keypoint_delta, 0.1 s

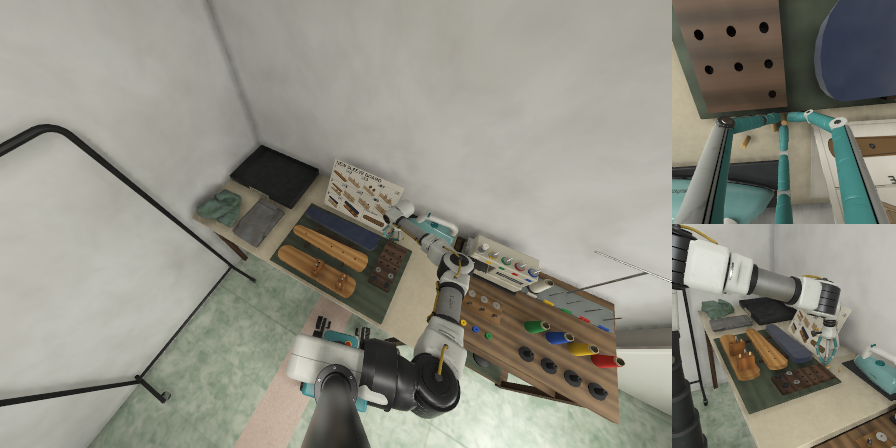R 311 1165 572, 0 100 0, -43 0 90, 11, tips 0 -12 200, 11 6 200, -11 6 199. Base. Camera 1993, 0 87 49, 100 0 0

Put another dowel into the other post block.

R500500500497499507503499494t500505500i495498500m504498500
